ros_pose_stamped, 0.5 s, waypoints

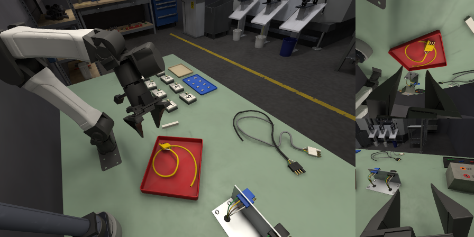R 259 -338 127, 88 29 -37, 37 -92 15, 75. L 213 173 129, 10 -46 -88, 96 27 -3, 56. Camera 161 -204 491, 28 69 -67, 89 -44 -9
right_pose: {position: {x: 0.2593, y: -0.3384, z: 0.1271}, orientation: {x: -0.803, y: -0.201, z: -0.559, w: 0.043}}
right_gripper: {position: 0.0750}
left_pose: {position: {x: 0.2133, y: 0.1731, z: 0.1291}, orientation: {x: 0.584, y: 0.775, z: -0.159, w: 0.184}}
left_gripper: {position: 0.0556}

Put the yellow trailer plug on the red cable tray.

right_pose: {position: {x: 0.2594, y: -0.3384, z: 0.1272}, orientation: {x: -0.803, y: -0.201, z: -0.559, w: 0.043}}
left_pose: {position: {x: 0.2104, y: 0.1754, z: 0.1356}, orientation: {x: 0.576, y: 0.781, z: -0.155, w: 0.186}}
